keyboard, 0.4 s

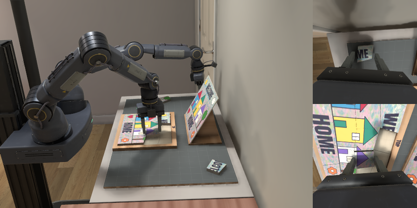R -58 653 1247, 0 100 0, 99 0 15, 56. L 206 649 1630, 15 99 -2, -16 0 -99, 60. Base. Camera 697, -2 39 92, 100 6 0

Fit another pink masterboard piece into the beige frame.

R> a1 f1 w1 z15
